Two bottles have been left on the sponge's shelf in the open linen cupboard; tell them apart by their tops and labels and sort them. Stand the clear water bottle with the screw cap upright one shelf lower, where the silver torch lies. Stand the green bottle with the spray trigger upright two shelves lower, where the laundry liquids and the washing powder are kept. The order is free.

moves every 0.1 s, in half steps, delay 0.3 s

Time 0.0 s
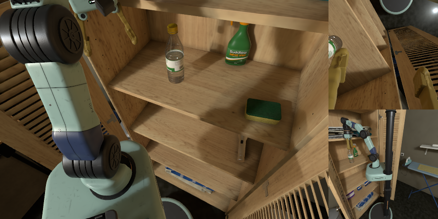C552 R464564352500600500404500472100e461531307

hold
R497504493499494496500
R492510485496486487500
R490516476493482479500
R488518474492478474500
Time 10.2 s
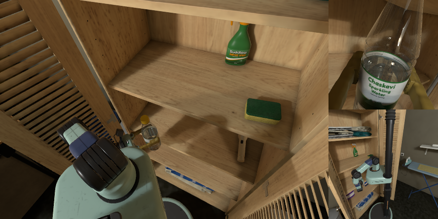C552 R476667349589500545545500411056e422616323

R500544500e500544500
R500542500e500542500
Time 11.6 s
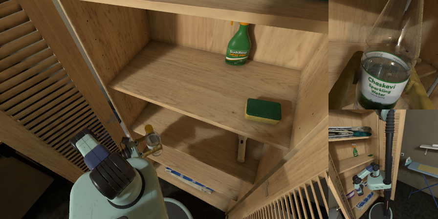C552 R478681352589500546546500411056e424630326

R558502582500482502500
R551502573500484502500
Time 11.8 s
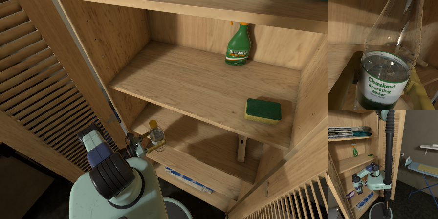C552 R484681360587500550550500413056e431631332

R538506556500488500500
R524516538500490500500
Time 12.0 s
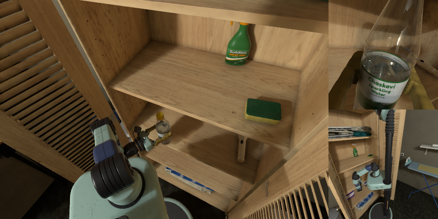C552 R490682369584500555555500416056e441631337

R511528520
R503532507500498502540
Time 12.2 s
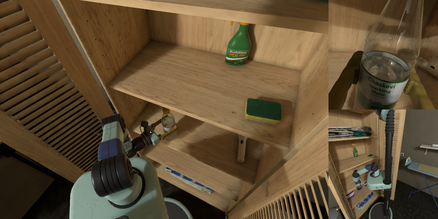C552 R495682375581499558558500419056e448631339

R500520500500498502540
R500506500498498500540
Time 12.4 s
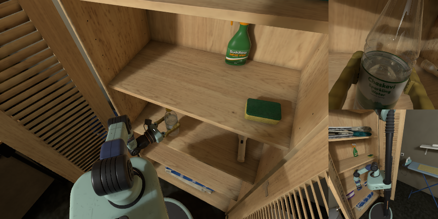C552 R497685378580499560560500420056e450634338

R500502500498500500540
R500502500500500500537
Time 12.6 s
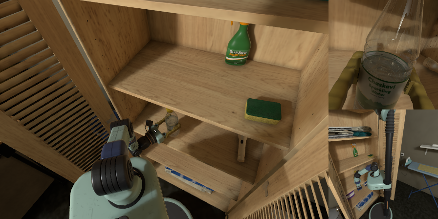C552 R497687378580499560560501420056e451637337

hold
R500500500
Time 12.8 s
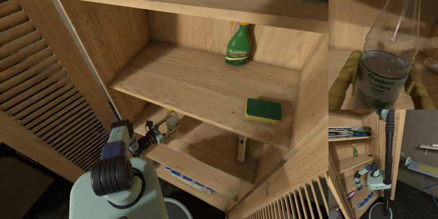C552 R497687378580500560560500420086e451637337

hold
hold
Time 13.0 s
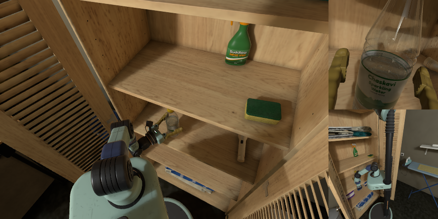C552 R497688378580499561561500420100e451637337

hold
hold
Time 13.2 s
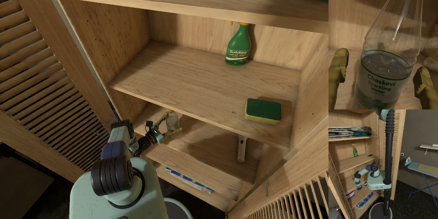C552 R497688378580500561561500420100e451637337

R471498479
R442496457
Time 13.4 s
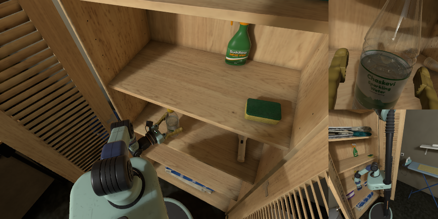C552 R497688378580500561561500420100e451637337

R427490438500504500500
R425486425500508500500
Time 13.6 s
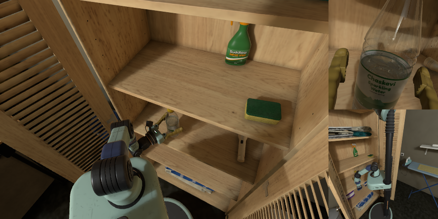C552 R493687375579500561561500421100e448637336

R428480416500516500500
R439472413500522500481
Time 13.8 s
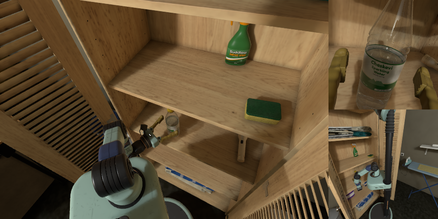C552 R486687370580500560560500420100e440636334

R455444428500520500500
R470416449500516498500
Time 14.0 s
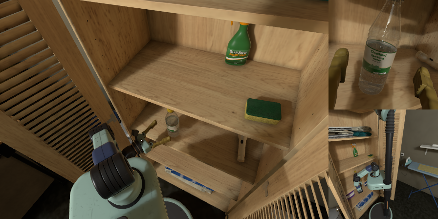C552 R478685361582500557557500418100e429634329

R484398471
R494390487502506498500
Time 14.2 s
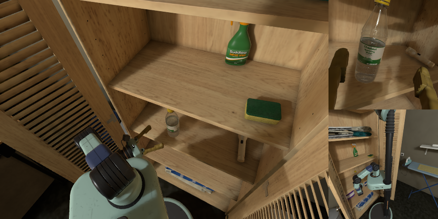C552 R472677351587501550550500413099e421628324

R499386496
R500386498
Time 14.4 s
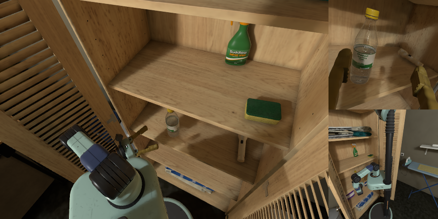C552 R471669349588501548548500412081e417617323

R502386498
R502386498
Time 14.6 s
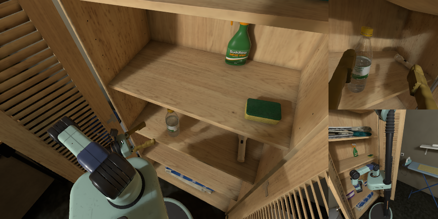C552 R470657349588502547547500412081e417605322

R500384500
R500384500
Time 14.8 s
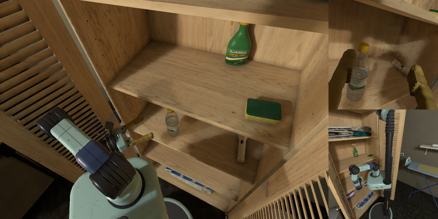C552 R470645349588502547547500412081e419593321

R500386500
R500386500
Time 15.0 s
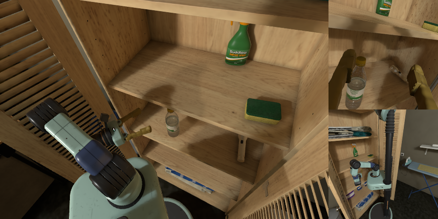C552 R470629349588502547547500412081e424581317

R502386500
R504386501
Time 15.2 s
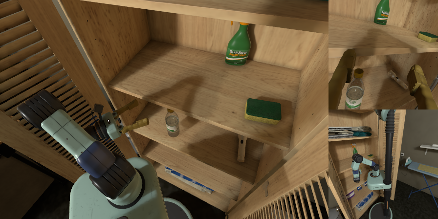C552 R470617349588502547547500412081e430571312

R517390509
R535400520
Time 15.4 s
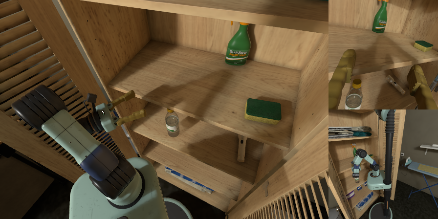C552 R470608349588502547547500412081e439563305

R561428536
R583458549503498496500
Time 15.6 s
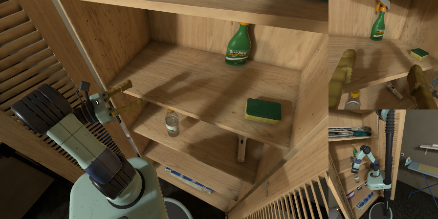C552 R472597350588502547547500412081e447559299

R592482557501496496500
R594494557
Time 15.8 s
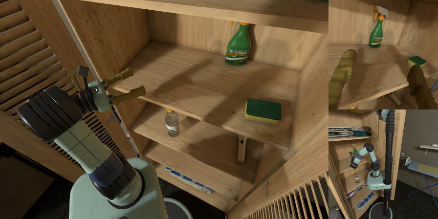C552 R478588353588502547547500412081e453557296

R594498557500496498500
R594500557502494498500
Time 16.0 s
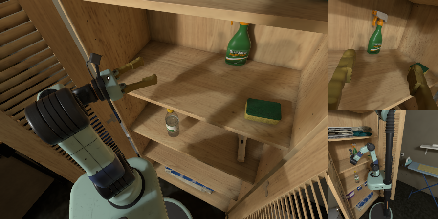C552 R488586359588501547547500412081e456557295

R594500557
R594500557500494500500
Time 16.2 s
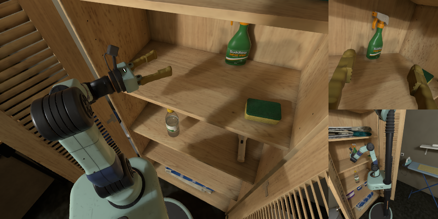C552 R498586366588500548548500412081e458557297

R590500557
R583500551500496500500
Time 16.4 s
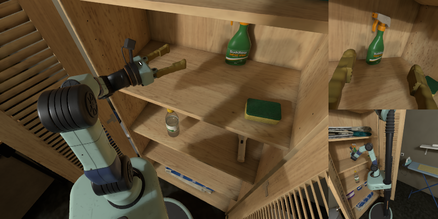C552 R508586372587500549549500413081e459557301

R568500541
R550500528
